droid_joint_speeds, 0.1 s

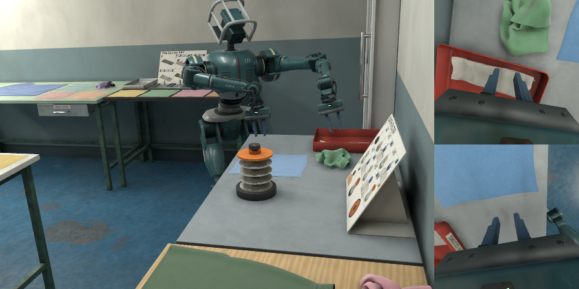R joints 96 15 -104 75 99 -74 90, 533 -28 88, 6 8 -100, -50 -86 -10, 31. L joints 98 30 -111 58 91 -63 -1, 676 279 106, 35 7 -93, -46 -85 -24, 32. Torso joints 324. Base. Camera 2468 -714 712, -92 23 -31, 26 96 -6

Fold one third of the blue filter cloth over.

[-0.03, 0.15, -0.07, 0.09, -0.01, -0.02, -0.05, 0.72, -0.02, -0.16, 0.12, 0.20, 0.06, -0.07, 0.33, 0.71, -0.004, 0.000, 0.000, 0.00]
